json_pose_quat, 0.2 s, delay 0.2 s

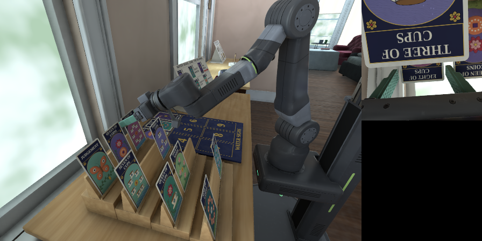R 676 239 184, 85 -2 -53, 2 100 0, 87. Base. Camera 375 724 467, 21 -85 -48, -97 -24 0
{"arm": {"position": [0.676, 0.239, 0.184], "rotation": [0.484, 0.009, 0.875, -0.007], "gripper": 0.087}, "base": [0.000, 0.000, 0.000]}

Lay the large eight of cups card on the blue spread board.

{"arm": {"position": [0.676, 0.240, 0.184], "rotation": [0.483, 0.008, 0.876, -0.008], "gripper": 0.081}}
